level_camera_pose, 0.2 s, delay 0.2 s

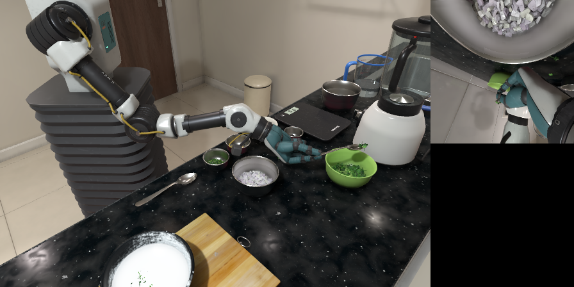R 238 455 566, 85 -20 -48, 29 95 12, 0, tips 16 41 124, 18 52 126, 6 45 63, -10 43 55, -22 41 51. Camera 544, -3 58 81, 100 5 0
R559614391585480452529595512000t500500500i500500500m500500500r500500500l500500500

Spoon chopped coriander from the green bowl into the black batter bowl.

R559611392586477454531594511000t506520491i503477489
